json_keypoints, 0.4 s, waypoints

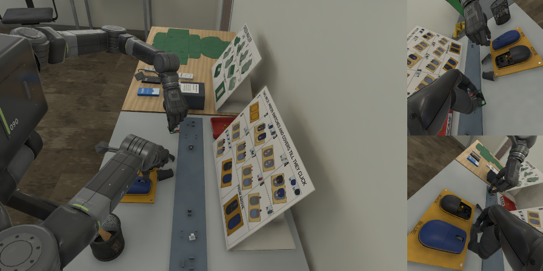R 417 -21 859, 0 3 -100, 16 99 3, 6, tips 17 32 106, 18 61 107, 6 43 74, -10 40 66, -22 39 60. L 467 186 878, -1 0 -100, -38 93 1, 2, tips 15 -34 124, 16 -57 125, 7 -45 63, -10 -42 56, -22 -42 51. Base. Camera 525 -576 1493, 6 76 -65, 100 -2 7
{"right": {"points": [416.4, -24.3, 978.7, 414.5, -33.6, 858.4, 418.5, -8.5, 859.1], "thumb": [17.5, 31.6, 105.9], "index": [18.0, 61.1, 107.2], "middle": [6.3, 43.2, 74.1], "ring": [-9.9, 40.0, 65.9], "little": [-21.5, 38.7, 59.7]}, "left": {"points": [468.2, 185.8, 998.0, 463.1, 196.4, 878.0, 471.3, 176.1, 877.9], "thumb": [15.1, -34.2, 124.1], "index": [16.0, -57.0, 125.1], "middle": [6.8, -45.4, 62.5], "ring": [-9.9, -42.0, 56.0], "little": [-21.9, -42.1, 50.7]}, "base": [0.0, 0.0, 0.000]}

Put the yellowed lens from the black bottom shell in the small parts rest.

{"right": {"points": [376.0, 48.5, 956.5, 376.5, 42.8, 836.0, 376.1, 67.4, 837.4], "thumb": [17.5, 32.6, 105.9], "index": [18.4, 61.2, 107.5], "middle": [6.1, 43.2, 74.2], "ring": [-9.9, 40.1, 66.1], "little": [-21.5, 39.3, 59.3]}, "left": {"points": [468.2, 186.4, 997.9, 463.4, 196.1, 878.0, 471.0, 177.6, 877.9], "thumb": [16.1, -43.7, 121.4], "index": [17.6, -48.8, 122.2], "middle": [6.8, -45.4, 62.4], "ring": [-10.4, -41.5, 56.7], "little": [-21.5, -42.1, 50.6]}, "base": [-0.1, 0.1, 0.000]}
